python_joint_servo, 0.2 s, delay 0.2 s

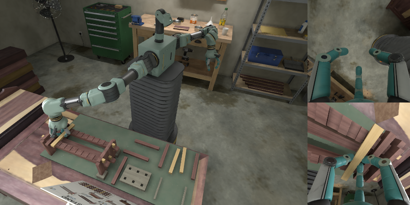R joints 117 81 76 58 -80 -88 59, -159 -792 156, -16 -1 -99, -97 -16 16, 17, tips 0 -22 147, 11 10 143, -9 10 143. L joints 101 60 -81 137 -123 113 -57, 386 238 274, 26 -5 -97, -14 -99 2, 59, tips 0 37 146, 33 -19 147, -33 -19 147. Torso joints 333. Base. Camera 600 -1051 969, -37 64 -67, 85 52 3
right.servo_j([2.045, 1.413, 1.326, 1.006, -1.397, -1.540, 1.034])
right.gripper.move(0.017)
right.move_thumb(0.000, -0.022, 0.147)
right.move_index(0.011, 0.010, 0.143)
right.move_middle(-0.009, 0.010, 0.143)
left.servo_j([1.763, 1.039, -1.409, 2.399, -2.154, 1.973, -0.989])
left.gripper.move(0.059)
left.move_thumb(0.000, 0.037, 0.146)
left.move_index(0.033, -0.019, 0.147)
left.move_middle(-0.033, -0.019, 0.147)
torso.move(0.333)
base.move(0.000, 0.000, 0.000)

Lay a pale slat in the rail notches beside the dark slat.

right.servo_j([2.045, 1.413, 1.333, 1.006, -1.404, -1.534, 1.033])
right.gripper.move(0.024)
right.move_thumb(0.000, -0.025, 0.147)
right.move_index(0.014, 0.011, 0.143)
right.move_middle(-0.013, 0.011, 0.144)
left.servo_j([1.764, 1.038, -1.409, 2.399, -2.154, 1.973, -0.989])
left.gripper.move(0.060)
left.move_thumb(0.000, 0.038, 0.146)
